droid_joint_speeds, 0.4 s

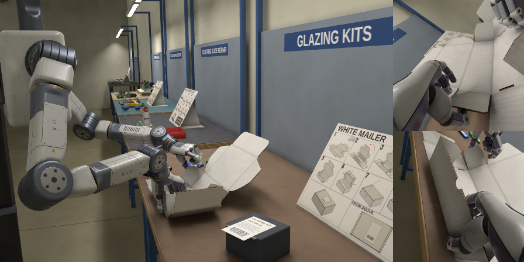R joints -19 34 -8 119 39 -55 -18, 377 -225 15, 3 1 -100, 81 59 3, 57, tips 17 12 124, 21 90 125, 4 79 124, -12 80 121, -27 82 109. L joints 34 18 -55 74 94 -28 -80, 577 -65 62, 39 -43 -81, -9 86 -50, 29, tips 16 -16 107, 16 -77 107, 6 -43 75, -10 -40 66, -22 -39 60. Torso joints 846. Base. Camera -102 -1285 480, 48 86 -18, 87 -49 -3

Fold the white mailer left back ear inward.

[0.00, 0.00, 0.00, 0.00, -0.01, 0.00, 0.00, 0.39, 0.000, 0.000, 0.000, 0.000, 0.000, 0.000, 0.000, 0.000, 0.000, 0.000, 0.000, 0.000, 0.000, 0.000, 0.000, 0.03, 0.03, -0.13, 0.16, -0.29, 0.12, 0.39, 0.72, 0.000, 0.000, 0.000, 0.000, 0.000, 0.000, 0.000, 0.000, 0.000, 0.000, 0.000, 0.000, 0.000, 0.000, 0.000, 0.000, 0.000, 0.000, 0.000]
